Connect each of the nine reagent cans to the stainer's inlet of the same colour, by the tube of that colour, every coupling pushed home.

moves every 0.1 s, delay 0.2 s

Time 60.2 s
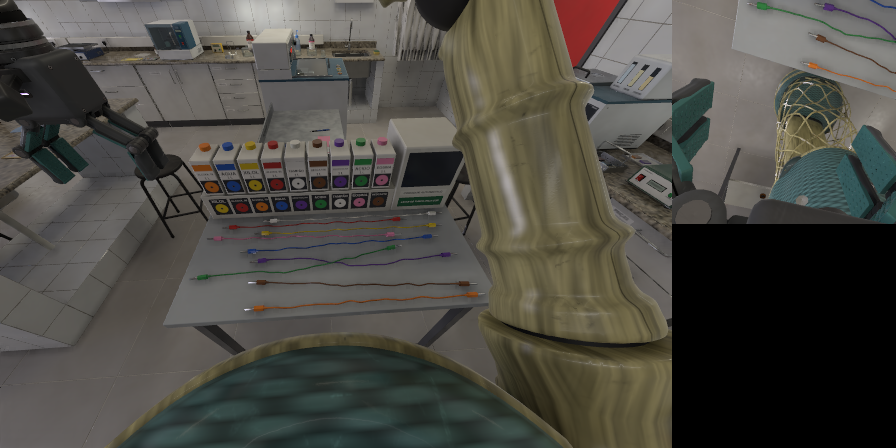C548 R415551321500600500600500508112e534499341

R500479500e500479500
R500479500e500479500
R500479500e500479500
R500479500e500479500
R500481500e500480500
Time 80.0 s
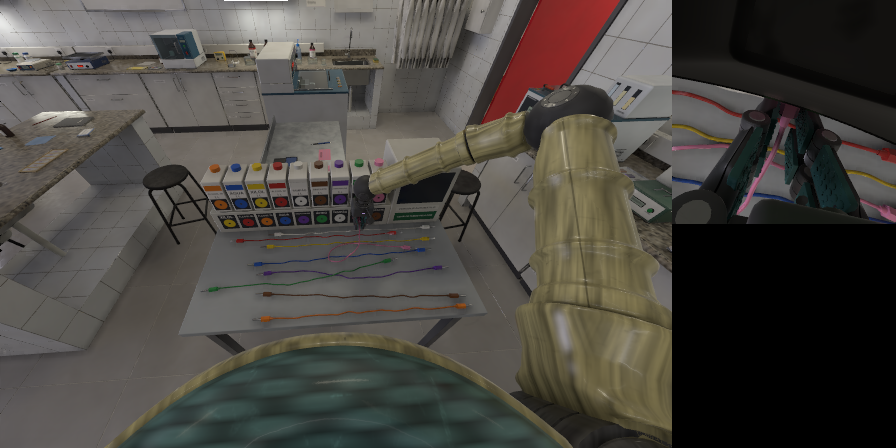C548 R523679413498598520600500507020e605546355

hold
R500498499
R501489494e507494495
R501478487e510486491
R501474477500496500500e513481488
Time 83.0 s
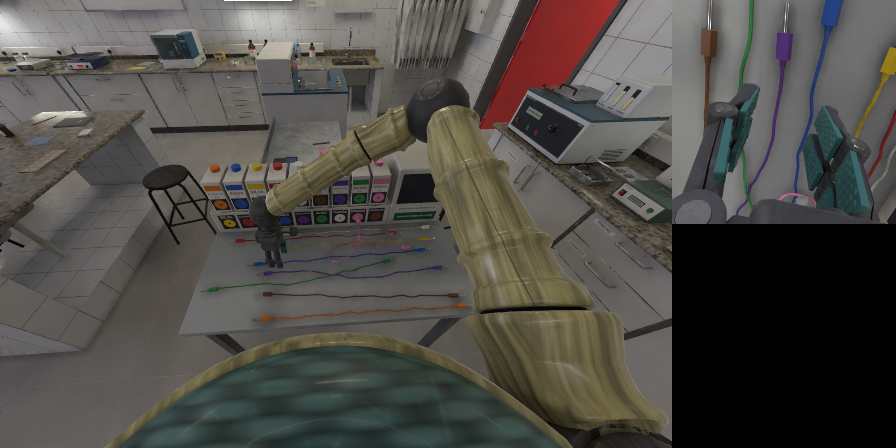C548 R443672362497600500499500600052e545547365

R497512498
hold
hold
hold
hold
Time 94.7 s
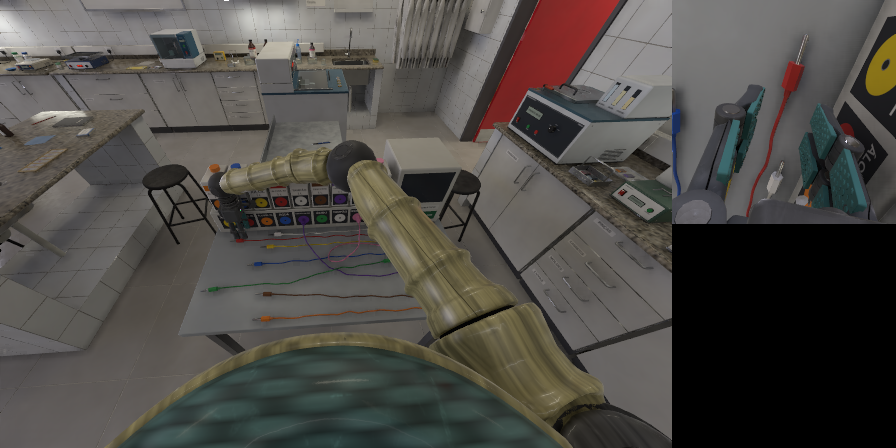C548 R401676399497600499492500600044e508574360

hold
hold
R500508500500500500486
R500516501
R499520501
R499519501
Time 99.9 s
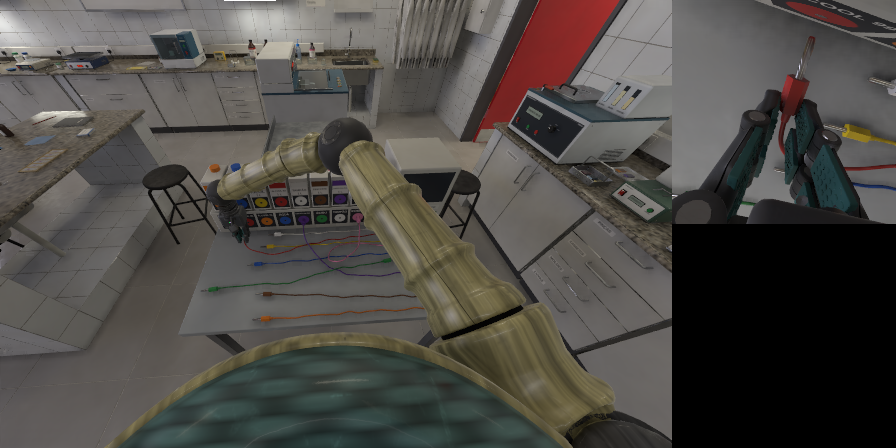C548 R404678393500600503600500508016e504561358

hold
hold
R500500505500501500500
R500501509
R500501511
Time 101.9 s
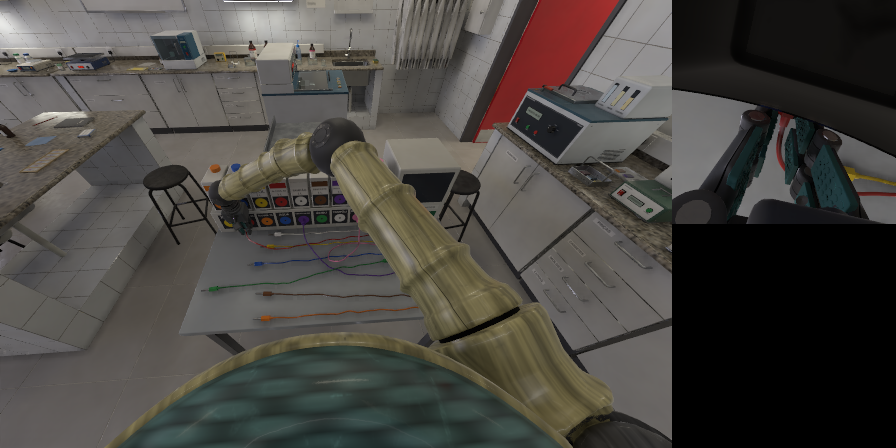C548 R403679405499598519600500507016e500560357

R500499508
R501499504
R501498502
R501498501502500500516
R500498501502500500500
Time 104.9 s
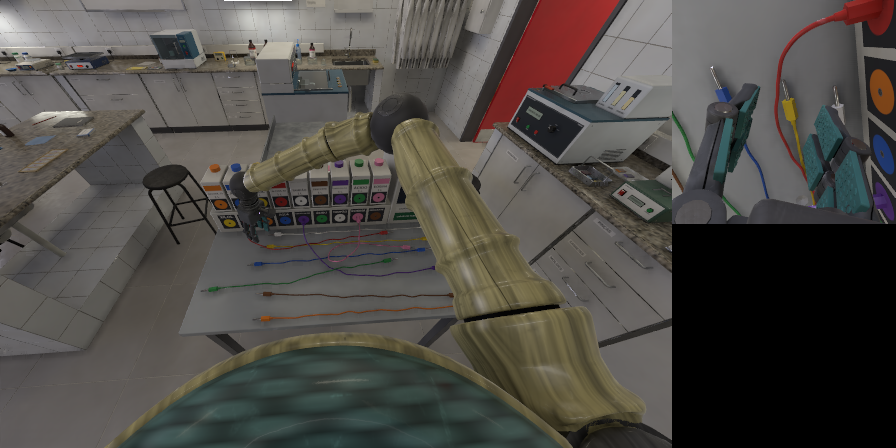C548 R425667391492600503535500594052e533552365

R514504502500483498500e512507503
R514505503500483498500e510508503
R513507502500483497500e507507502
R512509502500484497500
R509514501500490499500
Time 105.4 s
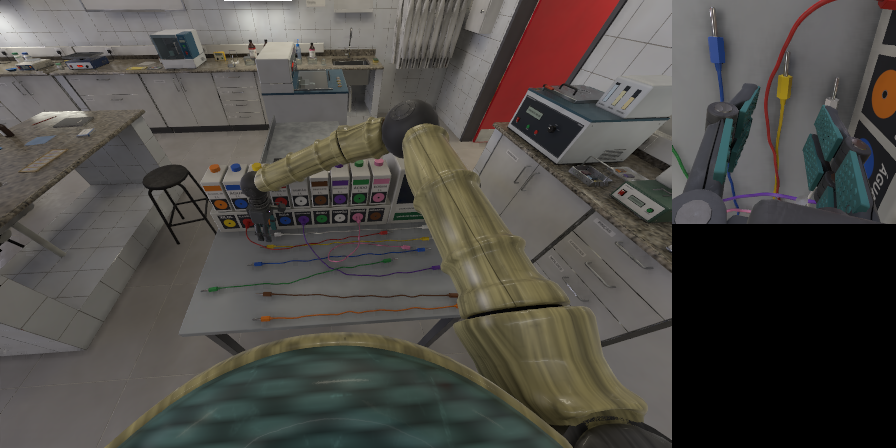C548 R432670392495600500505500600052e539557367

R507517501
R504512501
R501504500500500500500
hold
hold
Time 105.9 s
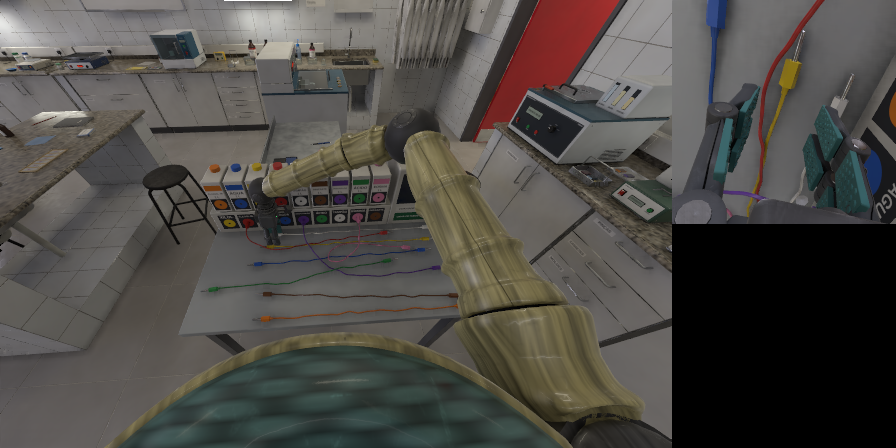C548 R436677393497600500493500600052e540560367

R499507499500500498478
R498515499500500497500e491511500
R497518499500500497500
R498518498501499497500
R500518498
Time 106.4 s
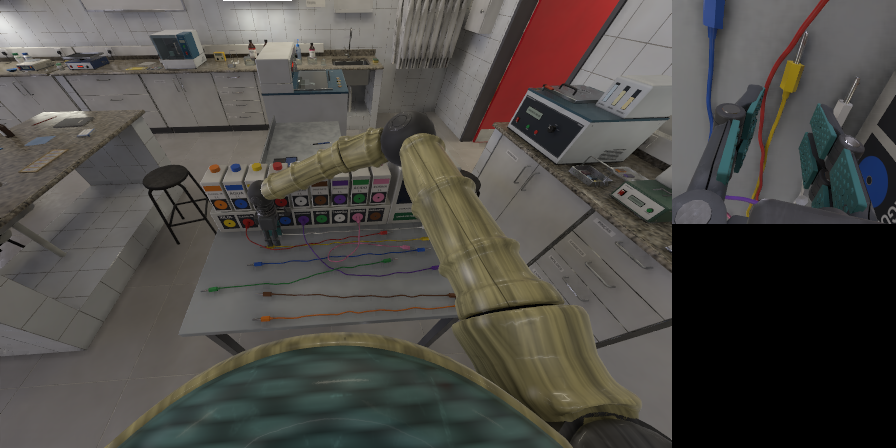C548 R436682392500600499493501600030e537563367

R500517499
R500513500
R500507500
R500502500
hold
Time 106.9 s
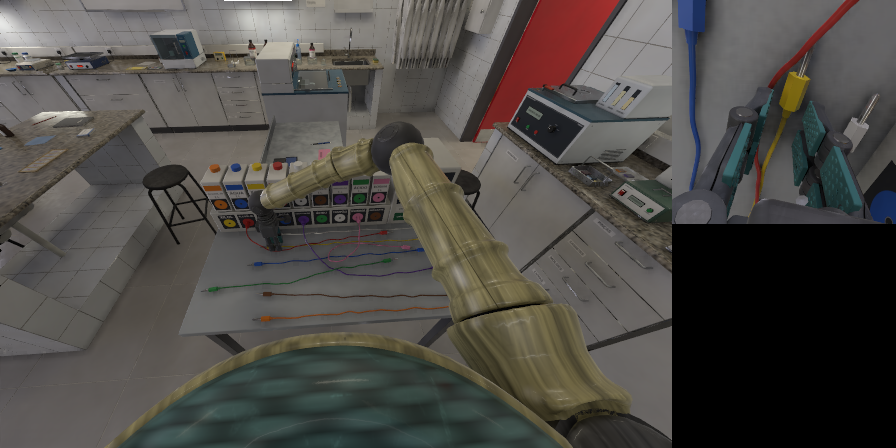C548 R435689392502600500492500600030e533567367

R500500500500500500470
hold
hold
hold
hold
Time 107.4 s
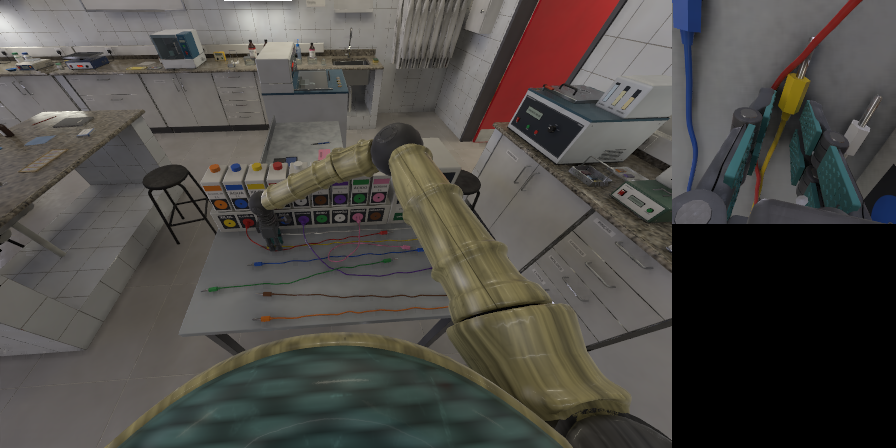C548 R435690392502600500492500600017e533567367

hold
R500492499e504497500
R500482499500501500500e505490500
R500473499500506500500e505485500
R500470498500511500500
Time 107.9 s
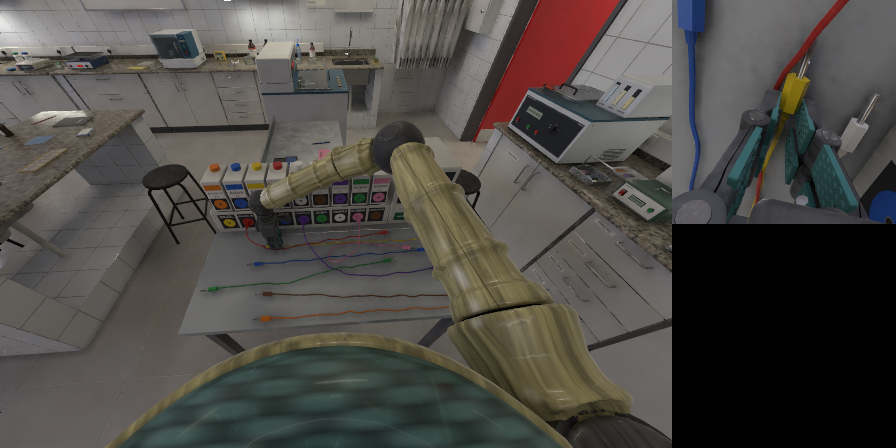C548 R435686391502600501493500600017e534565367

R500472496499514500500
R497473496499516500500
R491478495500517500500
R484483494500518500500e488491497
R479488495500518500500
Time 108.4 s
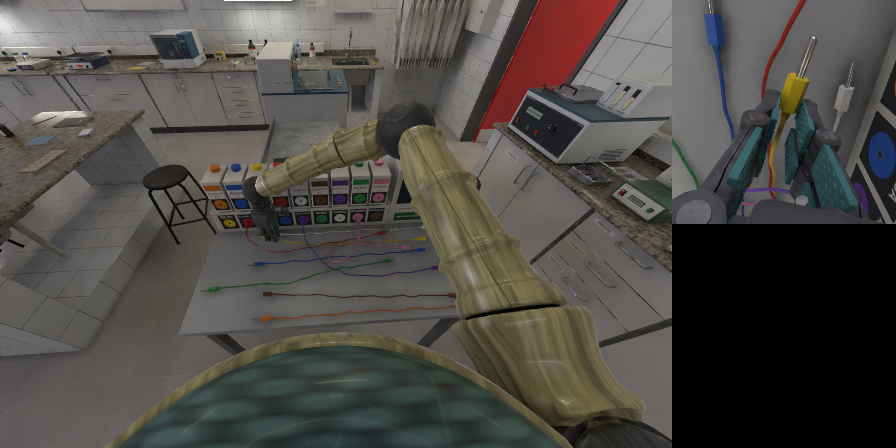C548 R433671389501600500523500597017e535554366

R477492495500517500500
R475495495500517500500
R475497495500517500500e477501495
R475499495500517500500e478503495
R475500495500517501500e478504495
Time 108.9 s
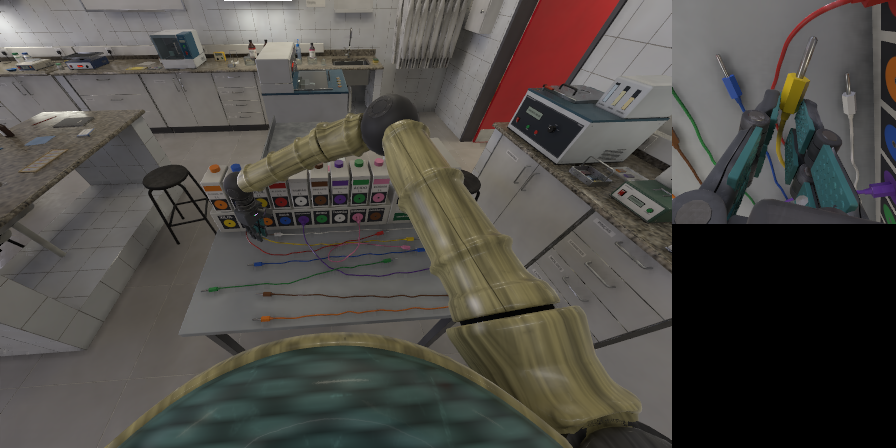C548 R421667387502600499551500586017e524552363

R475500495500517501500e477502494
R475499496501517500500e476502493
R474499496501518500500
R475500495500518501500
R475500496500517501500
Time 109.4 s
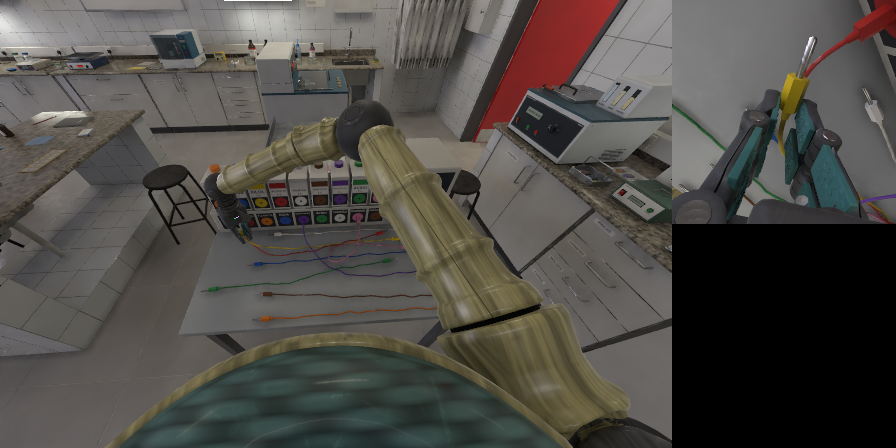C548 R407667385501600499577500564017e510554359

R475501497500517500500
R475502498500517500500e475508491
R475504500501517500500e479512492
R476506504501517501500e479514492
R478509506500517501500e477516491
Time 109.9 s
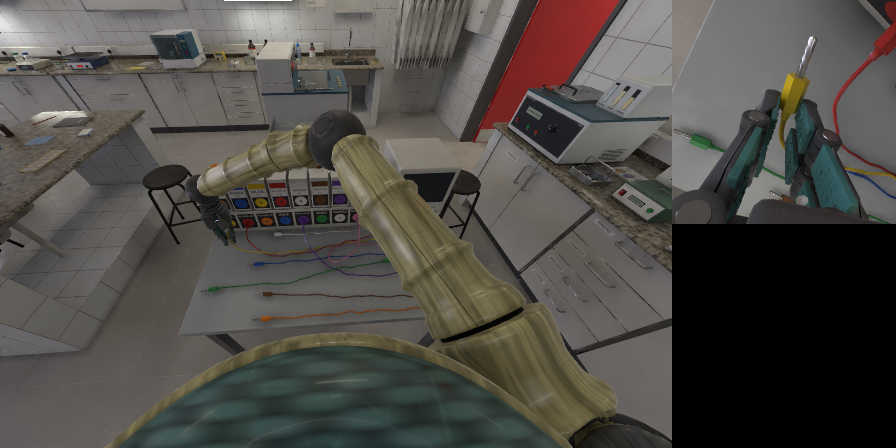C548 R392669383501600499595500533017e497558354

R482512510500517500500e482523493
R487514514501516500500e489529497
R493515516501510501500e493527499
R497514516
R500508509
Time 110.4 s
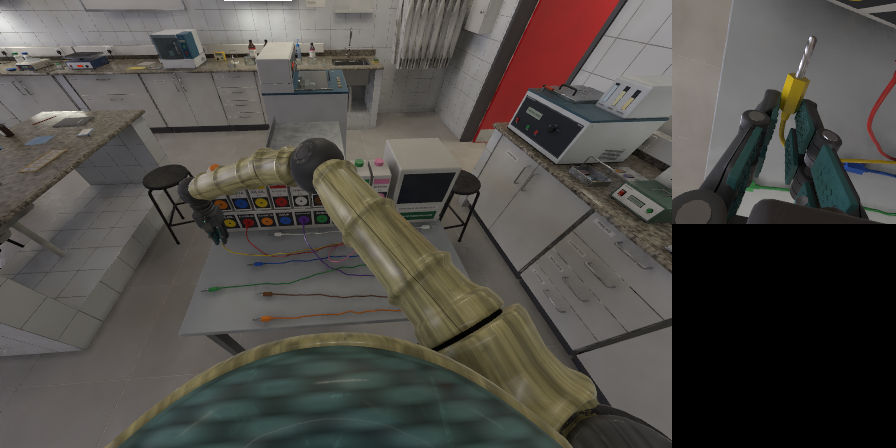C548 R384675390500600499600500508017e489570351

R500502503
Re501506501
hold
hold
R500500505500501499500
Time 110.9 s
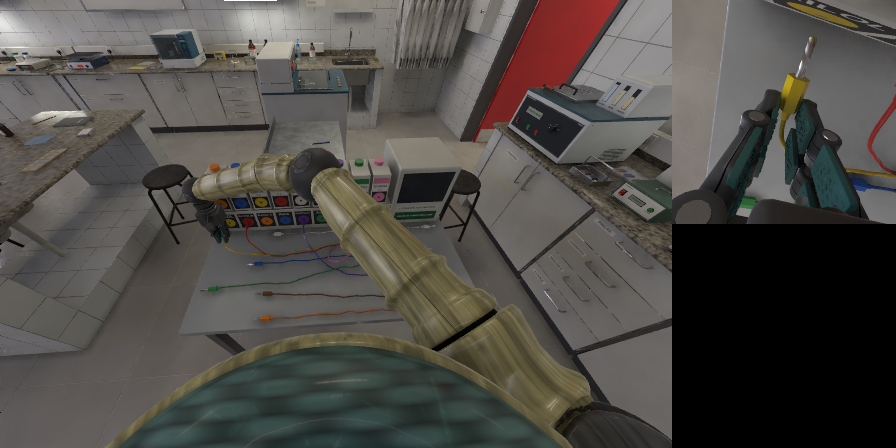C548 R384676392500600499600500508017e488573351

R500500509e497510499
R499501511
R500501513
R500500511501500500500e501514500
R500500509503500500500e502512502
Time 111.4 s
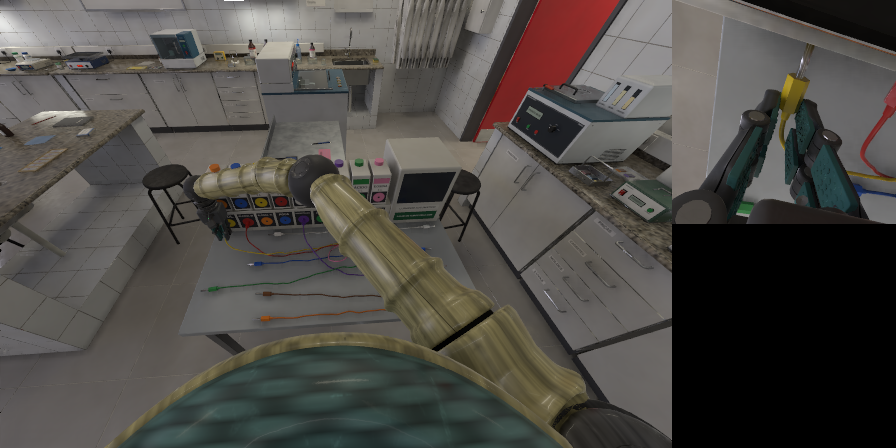C548 R384677397500600499600500507017e487578350

R500501506508500501500
R500501505513500501500
R500501505514500501500
R500501506514500501500
R500499511510500501500
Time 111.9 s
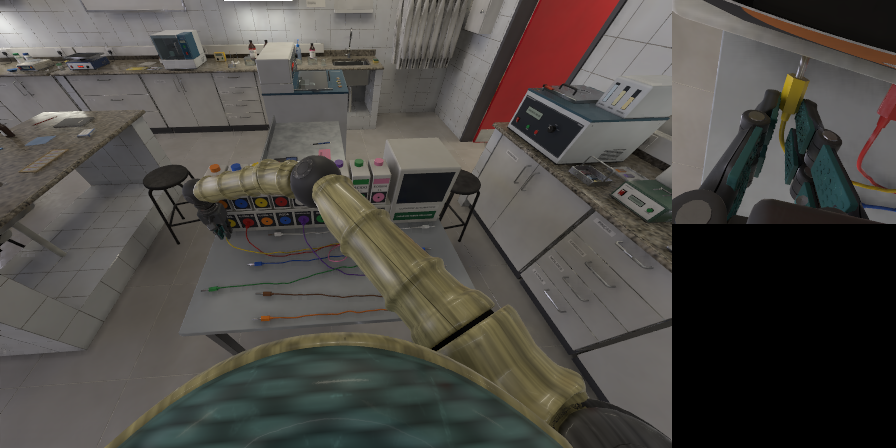C548 R384678398500599515600499507016e488576351

R500497518
R499496525e499508500
R499497525e498512501
R500498525
hold
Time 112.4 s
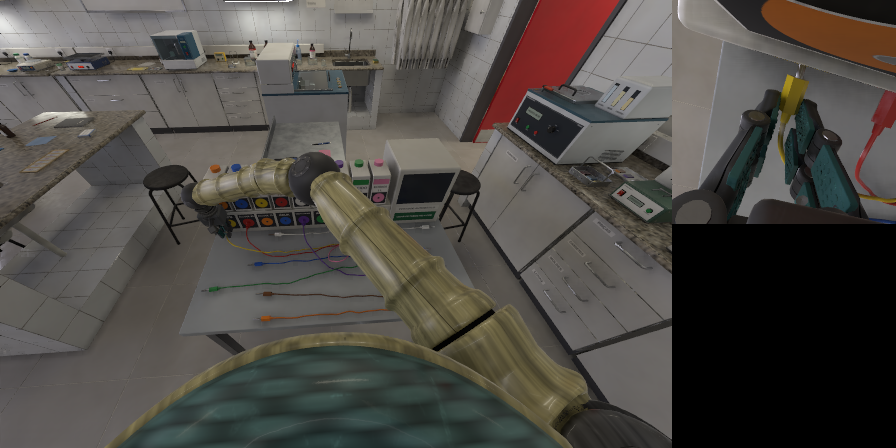C548 R383678403500598518600499506017e487577351

R500498516
hold
R500498514
R500498517505499501500
R500498520e501502500
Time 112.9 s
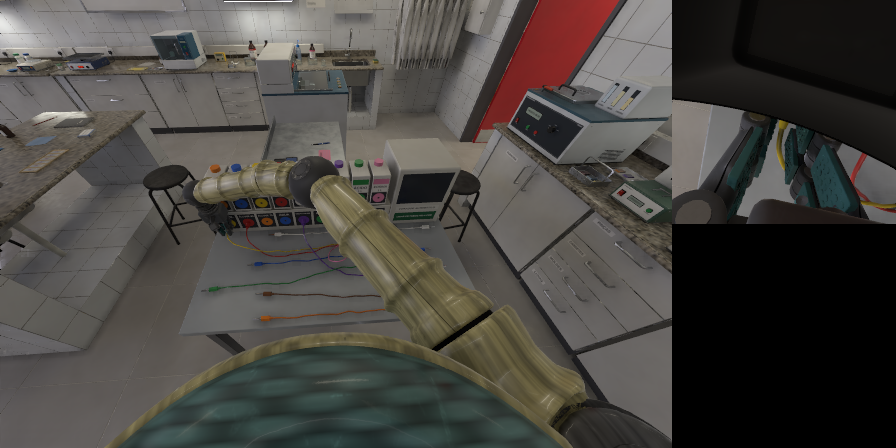C548 R383678404500598518600499507016e487578351

R500498518505500501500e500503501
hold
hold
hold
R500498510
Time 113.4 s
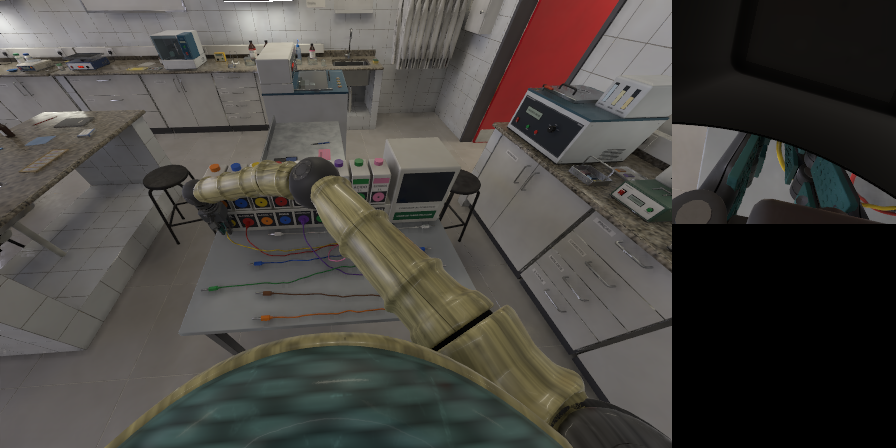C548 R383678405500598519600499507016e487578351

R501498504
R501498502
R501498501503500500516
R501497501
hold
hold
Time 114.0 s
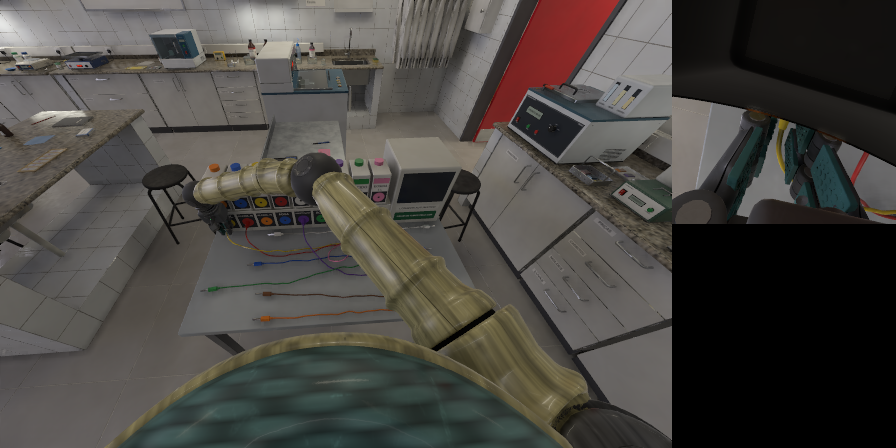C548 R383678404499598521600499507020e489576351

R500498498
R500488493
R501478487500499500500e509480504
R502476480500495500500e512478506
R502479476499490500520
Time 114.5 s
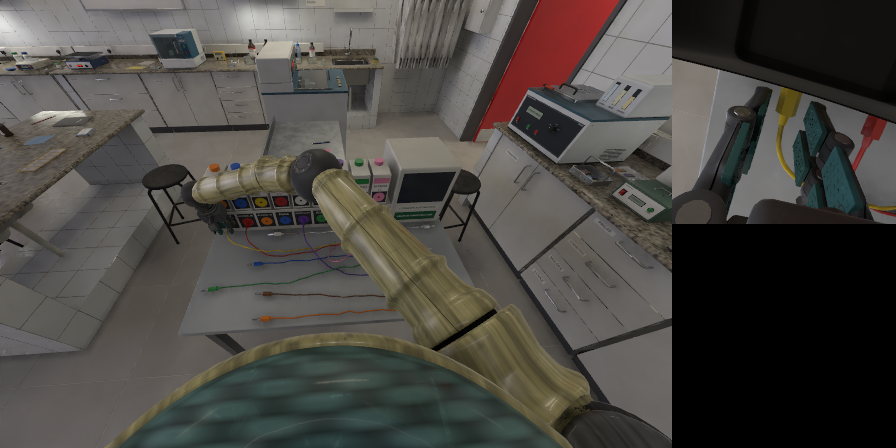C548 R384672401499597523600499508033e490570352

R503486477498486500500
R504491480497484500500
R508495482497482499500
R513496484497482499500e521497510
R516498486497482499500
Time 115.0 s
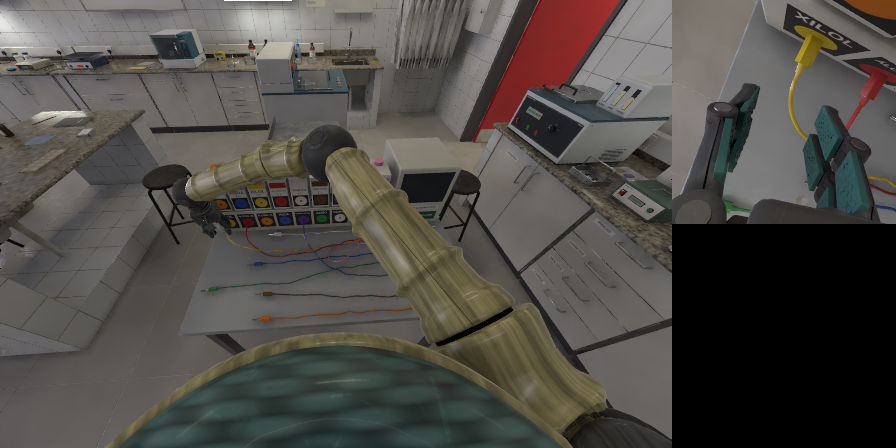C548 R386666390494598520595500530052e498561355

R518500488497482499500
R518501489497482498500
R518501490497482498500e521502508
R519501491498483498500e522503508
R520502491498483499500
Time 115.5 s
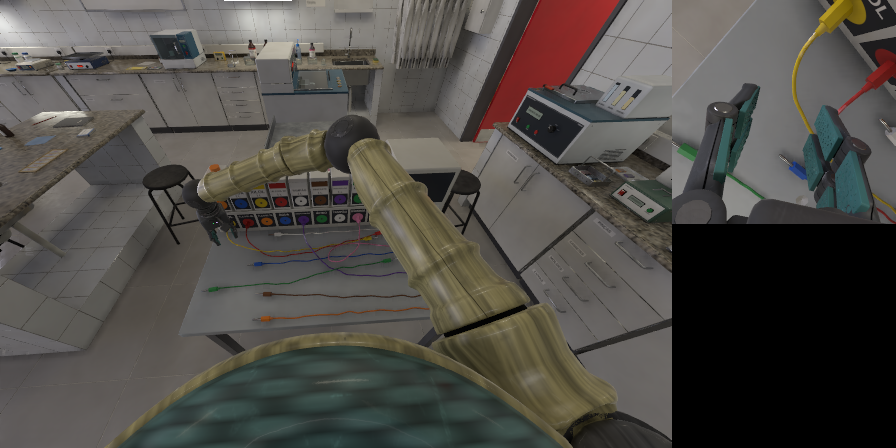C548 R395665383491599513579499561053e511560361

R520502492498482498500
R520502493498482498500
R520502493498482498500
R520502493498482498500e519502505
R520502493499483498500e518504505
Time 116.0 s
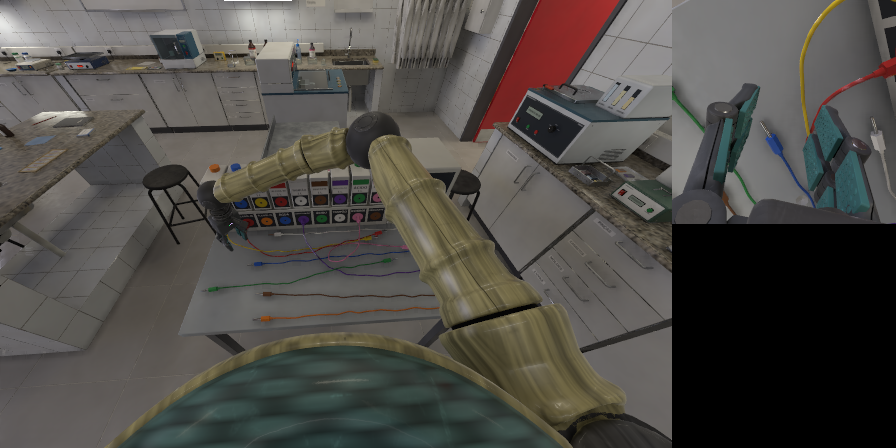C548 R407666378491599506551500586053e522560364

R520503493499483497500e517503504
R520503492499482497500e514501503
R520503493499482497500e515502503
R520504493499482498500
R519506494499482498500
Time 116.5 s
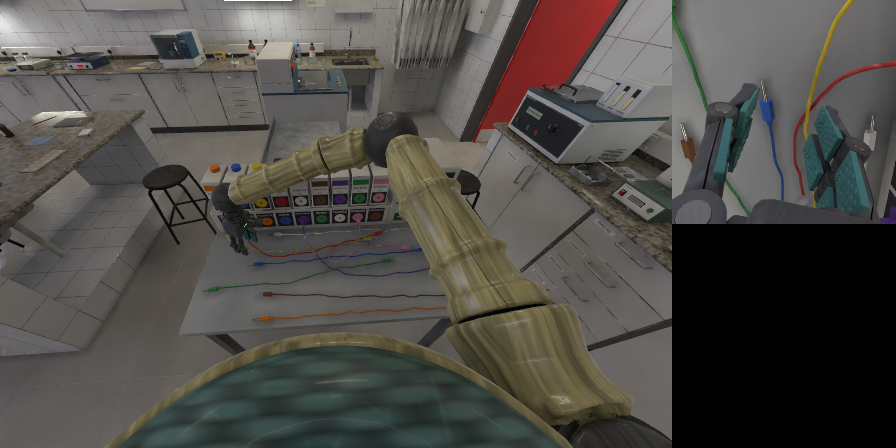C548 R417668375494600502522500598053e531561366

R518508493500482497500
R517509494500484497500e511505502
R513514495500490498500
R509517497
R504512498
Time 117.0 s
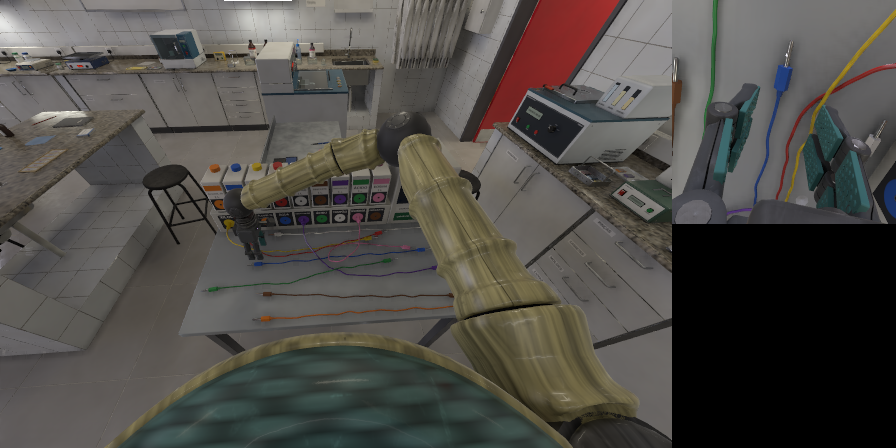C548 R428673371498600500489500599052e537563367

hold
hold
hold
R499508500500500499478
R498516500500500498500
